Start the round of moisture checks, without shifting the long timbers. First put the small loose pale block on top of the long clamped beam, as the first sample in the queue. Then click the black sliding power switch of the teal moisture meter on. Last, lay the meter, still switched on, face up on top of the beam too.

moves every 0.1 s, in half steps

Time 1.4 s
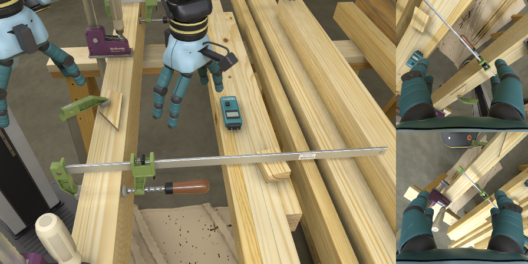C545 R436580349500600500565500576111t519434631i519566631m481566631r481434631e361539337 L495597367500600500435500424112t519566631i519434631m481434631r481566631e449555428

R496500501 L496498501t500499500i500501500m500501500r500499500
R483500497 L509506509499492496500t500495500i500505500m500505500r500495500
R462500490 L531518517500482490500
R437498484 L564534532499466480500t500496501i500507502m500507502r500493502
R418498481 L592548546500452472500t500484503i500525504m500525504r500475504
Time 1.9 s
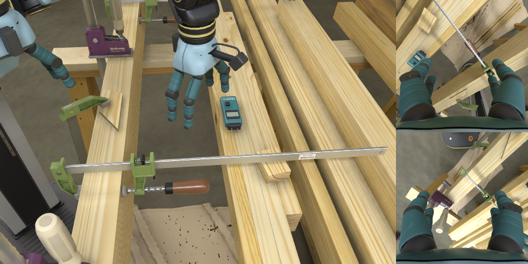C545 R430580347500600500565500576111t519434631i519566631m481566631r481434631e357538333 L501600370506600500444503417104t519561632i519440632m481440632r481560632e450556429

R409498478e421478450 L612556555496440464500t500493501i500511502m500511502r500489502
R405498479e417480452 L623562561492436461500t500486502i500521502m500521502r500479502
R405498479e416486457 L627564563487434459500t500509498i500487497m500487497r500513497e524540524
R405498479e418492458 L630566564485434458500r500514497
R412498480e425498463 L629566562481436458500
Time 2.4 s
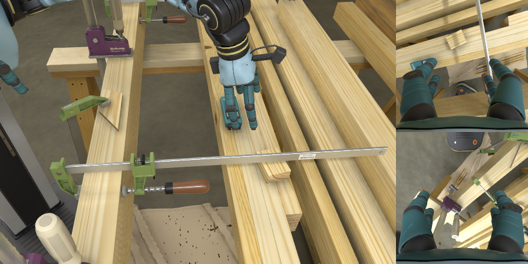C545 R412580343501600500565500576111t519434631i519566631m481566631r481434631e340534323 L527613382530595503488507401098t519559632i519444633m481444633r481556633e455562434

R424498480e436500470 L627564561479438457500
R443500485e456502481 L610556553480448461500e514558496
L588544543483458468500i500499499m500499499
L559530529486472478500
L531516517
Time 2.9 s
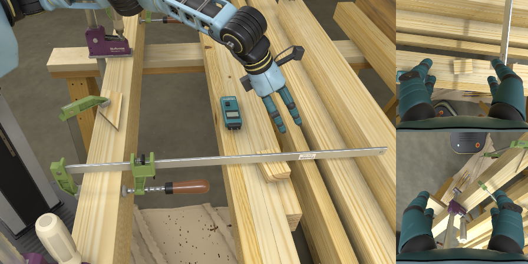C545 R403580340500600500565500576111t519434631i519566631m481566631r481434631e330534319 L547623391548587505519495402105t519561631i519440631m481440631r481560631e457572433

hold
hold
hold
hold
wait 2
R496498501 L494496503
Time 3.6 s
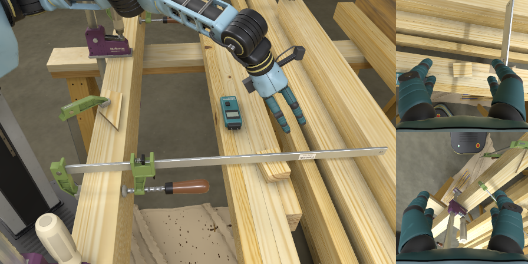C545 R403580340500600500565500576111t519434631i519566631m481566631r481434631e330534319 L548624392550586505521493402105t519561631i519440631m481440631r481560631e457573433

R494498501 L492496503
hold
hold
L494498501
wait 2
R496502501 L494502501
R496512501e502516498 L494512501e499516496
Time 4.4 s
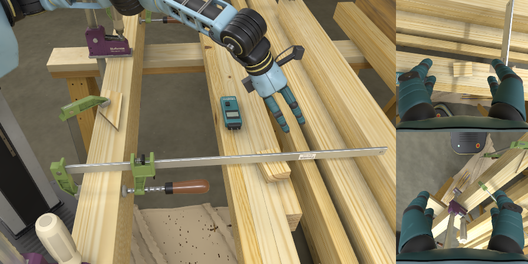C545 R403580340500600500565500576111t519434631i519566631m481566631r481434631e330534319 L547624392550586505521493402105t519561631i519440631m481440631r481560631e457573434

R496528501e502532500 L494528503e499534496
R498548500e504550499 L496546503e499552496
R498562500e504558497 L496560501e499562496
R498566500e503560495 L496564501e499564496
R498564500e501558496 L496562501e499562496
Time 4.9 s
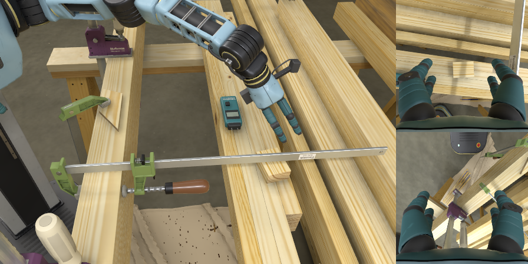C545 R403589340500600500565500576111t519434631i519566631m481566631r481434631e330542318 L547633392550586505521493402105t519561631i519440631m481440631r481560631e457581434

R496556501e502556498 L496554503e499558494
R496554501e502556500 L496552503e499558494
R496554501e502556500 L494552501e499558494
R498554500e502556500 L494552501e499558494
R498552500e502556500 L496552501e499558494
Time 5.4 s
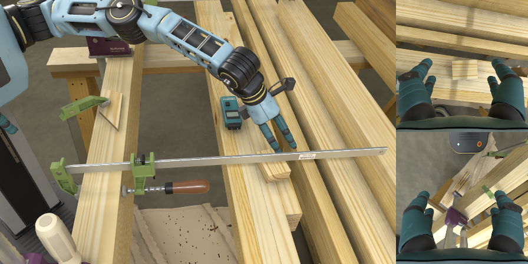C545 R403601340500600500565500576111t519434631i519566631m481566631r481434631e330553318 L547645392550586505521493402105t519561631i519440631m481440631r481560631e457592434

R498550500e502556500 L496550501e499556494
R496542501e502554502 L496542501e499554494
R496530501e503542504 L496526501e497542494
hold
hold
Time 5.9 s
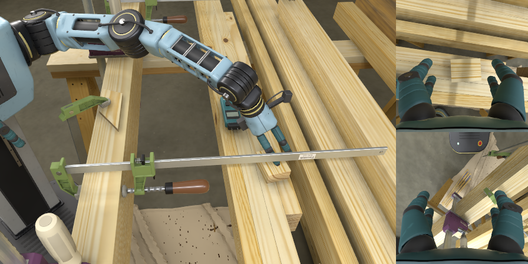C545 R403609340500600500565500576111t519434631i519566631m481566631r481434631e330562318 L547652392550586505520493402105t519561631i519440631m481440631r481560631e457601434

hold
R498500500
hold
hold
L495512497503498495500
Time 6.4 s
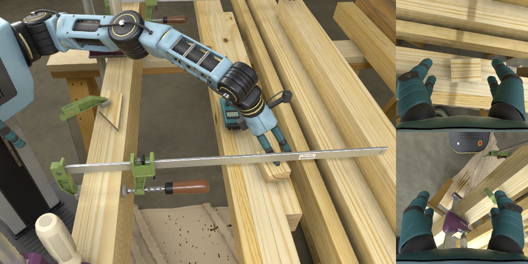C545 R403609340500600500565500576111t519434631i519566631m481566631r481434631e330563319 L547652392550586505521493402105t519561631i519440631m481440631r481560631e457602434

L494524491506496489500
L493534483511494482500
L494536477515492479500
L495542479513492482500e490542463
L495546485510494484500e493546469
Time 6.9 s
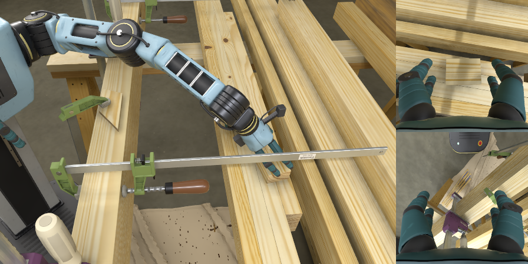C545 R403609340500600500565500576111t519434631i519566631m481566631r481434631e330563319 L547659388559580514525499403105t519561631i519440631m481440631r481560631e456605430

Re502500500 L495552493507496491500e495546479
L496552499
L496548501
R496500501 L494544501
L496530501
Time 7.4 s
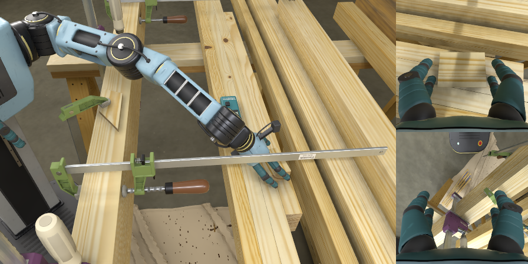C545 R403609340500600500565500576111t519434631i519566631m481566631r481434631e330562319 L547670387561578517526500403105t519561631i519440631m481440631r481560631e455612426

hold
hold
hold
hold
hold
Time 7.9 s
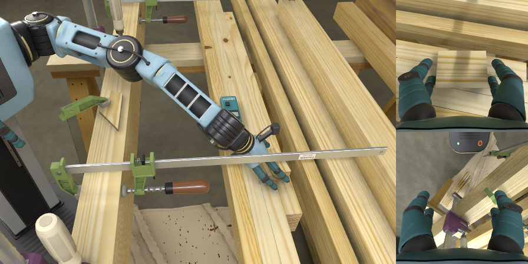C545 R403609340500600500565500576111t519434631i519566631m481566631r481434631e330562319 L547671387561578516526500403105t519561631i519440631m481440631r481560631e455614426

hold
hold
hold
Lr500501499
hold
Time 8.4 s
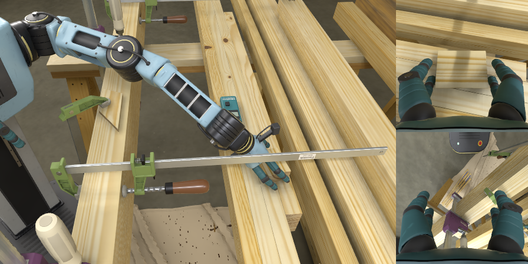C545 R403609340500600500565500576111t519434631i519566631m481566631r481434631e330562319 L547671387561578516526500403105t519561631i519440631m481440631r481561631e455614426

hold
Lt500496499i500505500m500505500r500494500
hold
Lt500496500i500505500m500505500r500493501
Lt500495500i500505500m500505500r500494500
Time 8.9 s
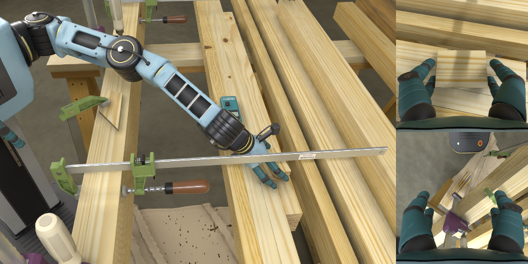C545 R403609340500600500565500576111t519434631i519566631m481566631r481434631e330562319 L547671387561578516526500403096t519556631i519445631m481445631r481556631e455614426

Lt500494500i500505500m500505500r500494500
Li500505500m500505500r500494500
Lt500495500i500505500m500505500r500494500
Lt500494500i500505500m500505500r500493500
Lt500494500i500505500m500506500r500493501
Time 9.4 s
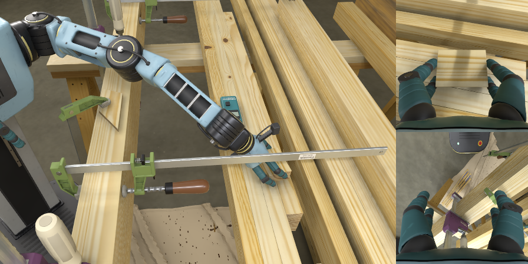C545 R403609340500600500565500576111t519434631i519566631m481566631r481434631e330562319 L547671387561578516526500403082t519549631i519450631m481450631r481550630e455614426

Lt500499500i500501500m500506500r500493501
Lt500497501i500504501m500504501
Lt500491501i500513501m500512501r500486501
Lt500485500i500522500m500520500r500478500
Lt500484499i500524499m500524499r500476499
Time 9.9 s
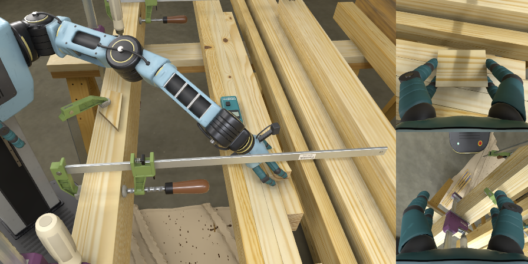C545 R403609340500600500565500576111t519434631i519566631m481566631r481434631e330562319 L547671387561578516526500403080t519547631i519451631m481451631r481548631e455614426

L492488503
L488464504
L475430506
L451400510500502500500
L421386513500504500500
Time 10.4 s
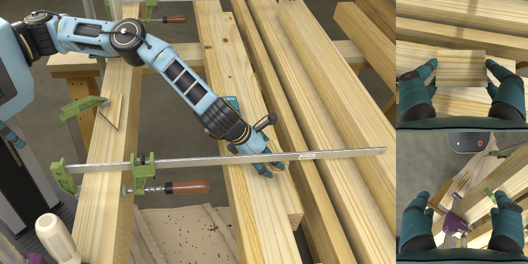C545 R403609340500600500565500576111t519434631i519566631m481566631r481434631e330562319 L543660388561577516525500403079t519547631i519451631m481452631r481547631e457606432

L395388517500506500500e511414604
L377398518500506500500e502430601
L365412516500506500500
L358422513500506502500
L352434512500506502500
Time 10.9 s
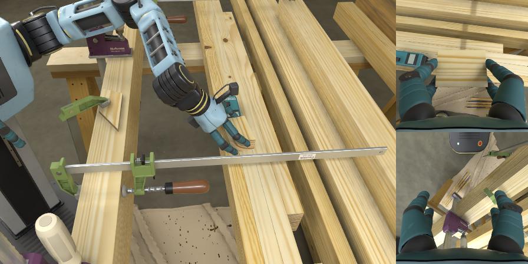C545 R403609340500600500565500576111t519434631i519566631m481566631r481434631e330563319 L518642390562577512520499402079t519547631i519451631m481452631r481547631e457591453

L347442508
L345450505502506502500
L342456501502506502500
L342464497502506502500e485464505
L339470495502506502500e480456489
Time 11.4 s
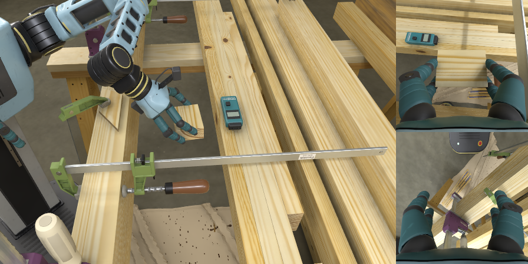C545 R403609340500600500565500576111t519434631i519566631m481566631r481434631e330563319 L487633390563577509515499401079t519547631i519451631m481452631r481547631e455584461

L339478491502506502500e478452475
L338486487502506502500e480456461
L337492483500506502500e479460445
L341504481500506502500e477464431
L349516480500508502500e475468419
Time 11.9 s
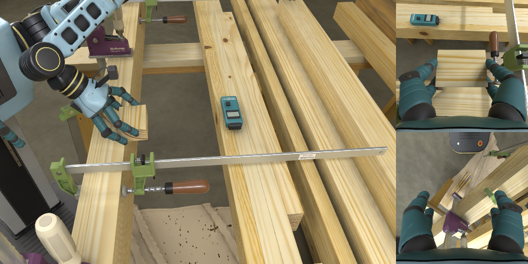C545 R403609340500600500565500576111t519434631i519566631m481566631r481434631e330563319 L455631386564577506511499401079t519547631i519451631m481452631r481547631e450575453

L369530480e477478417
L402542485503504504500e482490428
L438542492
L467528497
L486514500
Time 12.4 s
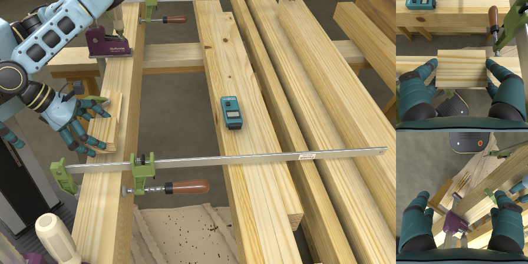C545 R403609340500600500565500576111t519434631i519566631m481566631r481434631e330563319 L440638383563577506508501400079t519547631i519451631m481452631r481547631e447573440

L494504501
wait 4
L500498500
hold
hold
hold
L500514500500504500500
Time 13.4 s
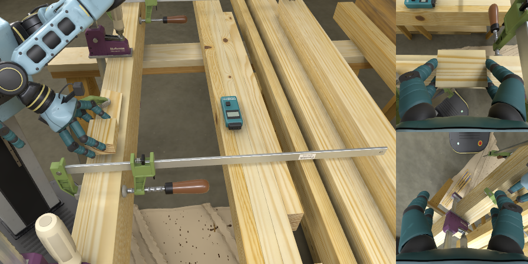C545 R403609340500600500565500576111t519434631i519566631m481566631r481434631e330563319 L440638383563578506508501400079t519547631i519451631m481452631r481547631e447573440

L502530498500506500500
L502540498
L500538500t500489500i500518500m500518500r500483500
L498526500t500496500i500506500m500506500r500494500
Lt500501500i500499500m500499500r500501500
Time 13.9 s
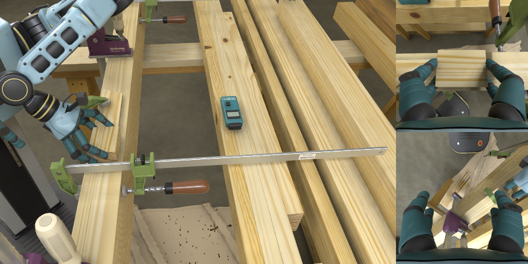C545 R403609340500600500565500576111t519434631i519566631m481566631r481434631e330563319 L440645383563578504506501400080t519547631i519451631m481451631r481547631e448576438

Lt500503500i500497500m500497500r500503500
Lt500505500i500495500m500495500r500505500
Lt500511500i500490500m500490500r500511500
L500500500500500500500t500509500i500493500m500493500r500512500
Lt500505500i500497500m500496500r500511499
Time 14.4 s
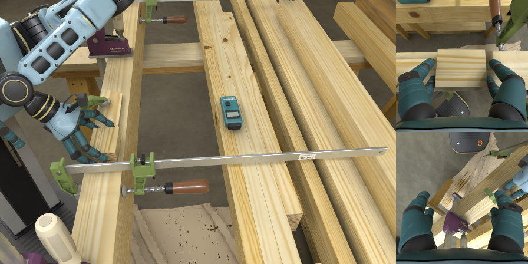C545 R403609340500600500565500576111t519434631i519566631m481566631r481434631e330563319 L440645383563578504506500400099t519557631i519442631m481442631r481556631e448576438

Lr500508499
L498500502m500501500r500502500
Lr500497500
hold
hold
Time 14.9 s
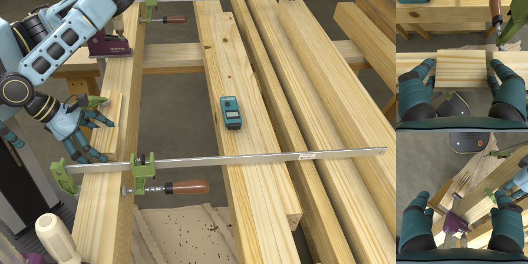C545 R403609340500600500565500576111t519434631i519566631m481566631r481434631e330563319 L440646383563578504506500400099t519558631i519442631m481442631r481560631e448576438

Lr500498500
Lr500498501
hold
Lr500498501
hold
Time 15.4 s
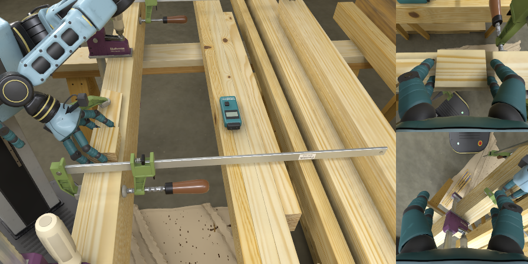C545 R403609340500600500565500576111t519434631i519566631m481566631r481434631e330563319 L440646383563578504506500400099t519558631i519442631m481443631r481558631e448576438

hold
Lr500497501
hold
hold
hold
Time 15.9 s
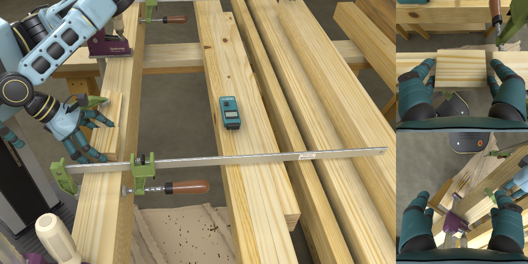C545 R403609340500600500565500576111t519434631i519566631m481566631r481434631e330563319 L440646383563578504506500400099t519558631i519442631m481443631r481558631e448576438

hold
hold
hold
hold
hold
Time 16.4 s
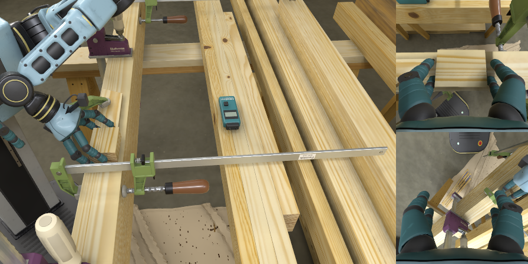C545 R403609340500600500565500576111t519434631i519566631m481566631r481434631e330563319 L440646383563578504506500400099t519558631i519442631m481443631r481558631e448576438

Lr500497500
hold
hold
R498494502 L498494502
R498484502e502486500 L498484502e500484498
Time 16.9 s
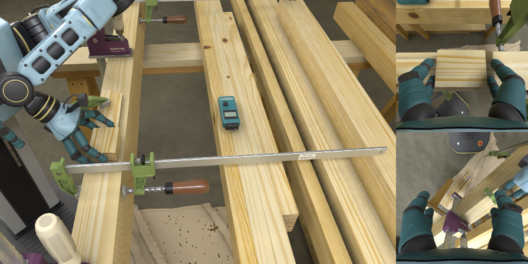C545 R403609340500600500565500576111t519434631i519566631m481566631r481434631e330563319 L440645383563578504506500400099t519558631i519442631m481443631r481556631e448576438

R498468502e502470500 L498468502r500499500e500468498
R498452502e502454500 L498452500r500501500e500452498
R498440500e502446500 L498440500r500502500e498444500
R498434500e502444502 L498432500e498440502
R498436502e502444502 L498436502e500442502
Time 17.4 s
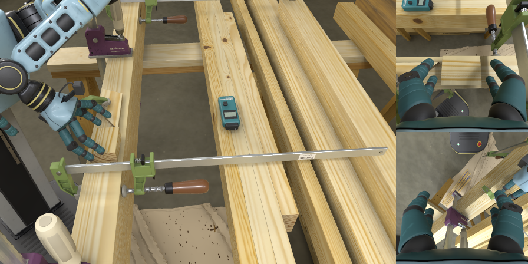C545 R403599340500600500565500576111t519434631i519566631m481566631r481434631e330554319 L440636383563578504506500400099t519558631i519442631m481443631r481557631e448567438

R498440502e502444500 L498440502e500444502
R498444502e502444500 L500444502e500446500
R498444500e502446500 L500444500e500446500
R498444500e502446500 L500442500e500446500
R498442502e502446500 L498442502e500446500
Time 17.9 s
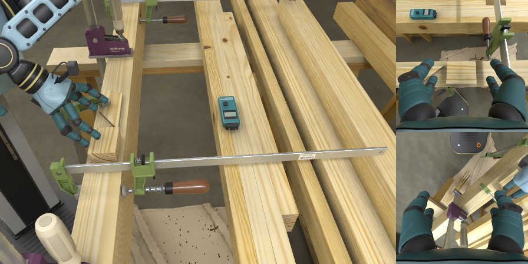C545 R403588340500600500565500576111t519434631i519566631m481566631r481434631e330543319 L440624383563578504506500400099t519558631i519442631m481443631r481557631e448556438

R498444502e502446500 L498444502e500446500
R498446502e502446500 L498446502e500448498
R498446502e502448500 L498446502e500448498
R498448502e502448500 L498448500e502448498
R498446502e502448500 L498446500e500448498
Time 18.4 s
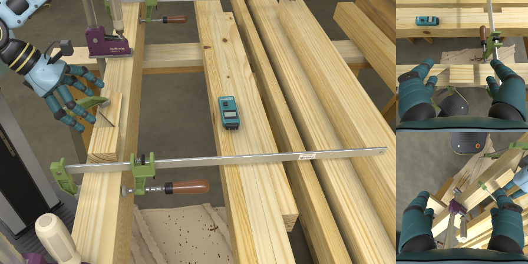C545 R403577340500600500565500576111t519434631i519566631m481566631r481434631e330532319 L440613383563578504506500400099t519558631i519442631m481443631r481557631e448545438

R498450500e502448498 L498450500e502448498
R498456500e501448496 L498456502e501450494
R498470500e501460496 L498470502e501462494
Le501480496
hold
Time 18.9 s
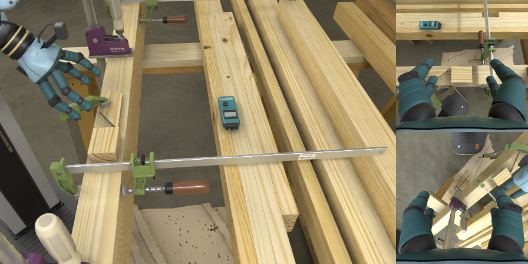C545 R403569340500600500565500576111t519434631i519566631m481566631r481434631e330523318 L440606383563578504506500400099t519558631i519442631m481443631r481557631e448536438

hold
L520508513493492505500t500494500i500505500m500505500r500495500
L545522527487482510500t500487500i500512500m500512500r500488500
L578540544480466517500t500487500i500512500m500512500r500488500
L602554557477456522500t500498500i500503500m500503500r500497500
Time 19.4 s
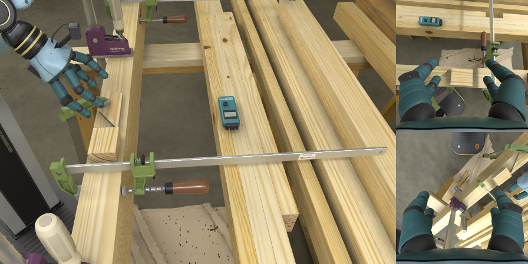C545 R403569340500600500565500576111t519434631i519566631m481566631r481434631e330523318 L446609386559581505514495401080t519547631i519451631m481451631r481549631e452539444

R501498504 L618564564474448524500t500493500i500510500m500511500r500490500
L624568567474444524500t500497500i500503500m500504500r500497500
L627570571476440526500t500490500i500511500m500512500r500488500e513564609
L627570571476438524500t500501500i500500499m500499500r500501500e507572594
L627570571477436524500t500502500i500499500r500501500e503574581
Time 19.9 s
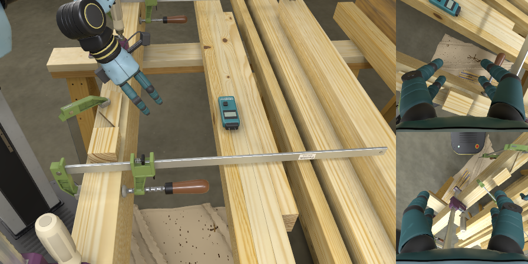C545 R403569340500600500565500576111t519434631i519566631m481566631r481434631e330523318 L470623399540591509552485416064t519540631i519459631m481460631r481540631e457552467

L627570573479436522500r500504500e500568563
L626570579483434521500e497550545
L624570581483434521500
L621568586483432519500
L619566588484432517500
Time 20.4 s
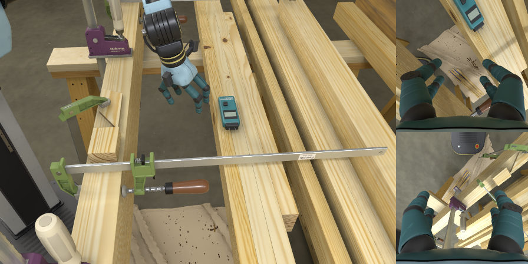C545 R403569340500600500565500576111t519434631i519566631m481566631r481434631e330523318 L495637415520597510586488450071t519544631i519456631m481456631r481544631e456563478

L616562595484434517500
L613560597484434515500
L607556600484436515500
L599552600484440513500
L579540587487450508500
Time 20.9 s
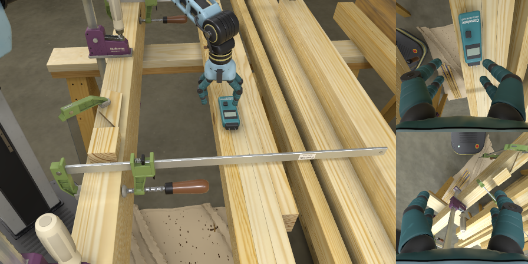C545 R403569340500600500565500576111t519434631i519566631m481566631r481434631e330523318 L517650434503600505600497494071t519544631i519456631m481456631r481544631e457570476

L559528567489462506500
L533514541494476501500
hold
L503500506
hold
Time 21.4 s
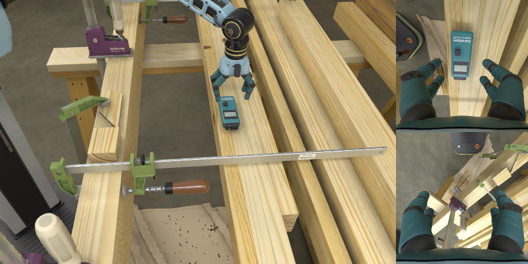C545 R403569340500600500565500576111t519434631i519566631m481566631r481434631e330523318 L525654443500600500599500512071t519544631i519456631m481456631r481544631e458574473

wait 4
L496496499
hold
hold
hold
L474502500500502500500
L449508500498504502500
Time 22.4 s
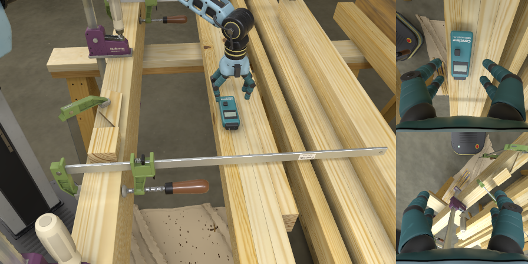C545 R403569340500600500565500576111t519434631i519566631m481566631r481434631e330523318 L524654443501600501599499512071t519544631i519456631m481456631r481544631e458574474

L425522500498506502500
L417534499498508502500
L431542499
L455544497
L477542498
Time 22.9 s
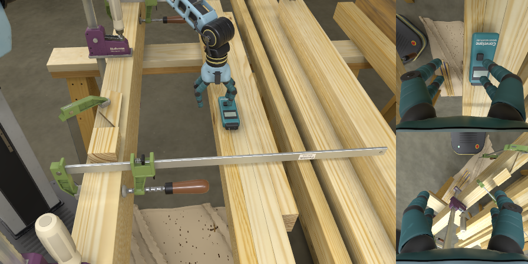C545 R403569340500600500565500576111t519434631i519566631m481566631r481434631e330523318 L511661443500600500600500508071t519544631i519456631m481456631r481544631e454574483

L490536500
L504522501
L512510502
L520506501
L525504502
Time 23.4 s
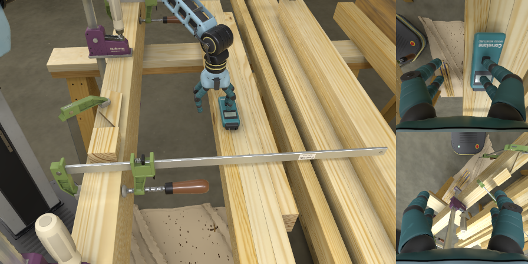C545 R403569340500600500565500576111t519434631i519566631m481566631r481434631e330523318 L512665443500600500600500508072t519544631i519456631m481456631r481544631e455575481

L527504502t500500501
L525502502
L516490501
L511478502
L516468499
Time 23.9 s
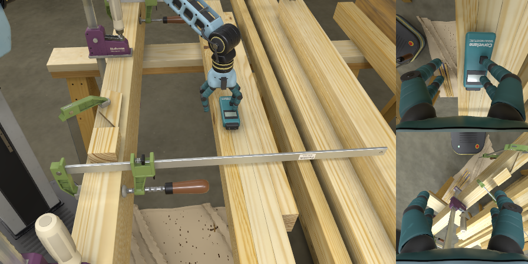C545 R403569340500600500565500576111t519434631i519566631m481566631r481434631e330523318 L517664443500600500600500507071t519544631i519456631m481456631r481544631e457576478

L526464498
L534474495
L536486494
L526496496
L514498498
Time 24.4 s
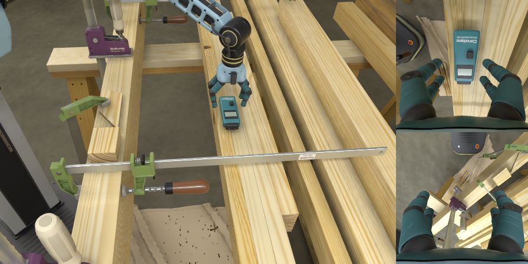C545 R403569340500600500565500576111t519434631i519566631m481566631r481434631e330523318 L523660443499600500600501507072t519544632i519456631m481456631r481544631e458577472

hold
hold
hold
hold
L498514500500502498500
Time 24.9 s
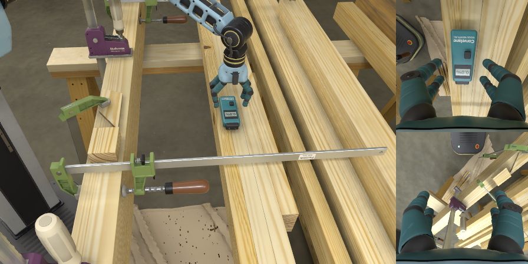C545 R403569340500600500565500576111t519434631i519566631m481566631r481434631e330523318 L524660443500600500600501507072t519544632i519456631m481456631r481544631e458577471

L500532502500504498500
L500544502
L500548502
L498544500
L496536501
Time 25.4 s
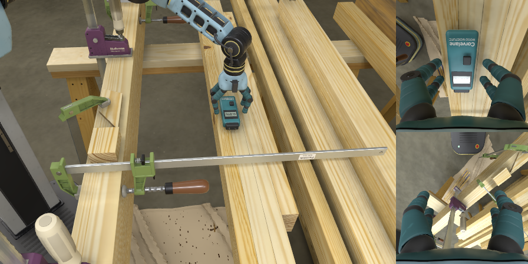C545 R403569340500600500565500576111t519434631i519566631m481566631r481434631e330523318 L525667443500600500600500506072t519544632i519456631m481456631r481544631e459581468

L496522499
L496510501
hold
hold
hold
Lt500496500i500505500m500505500r500496500
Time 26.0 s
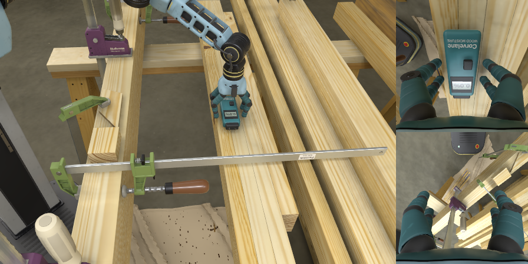C545 R403569340500600500565500576111t519434631i519566631m481566631r481434631e330523318 L524671443500600500600500506072t519544632i519456631m481456631r481544631e459583467

hold
Lr500496500
Lt500496500i500505500m500505500r500496500
Lt500496500i500505500m500505500r500495500
Lt500496500i500505500m500505500
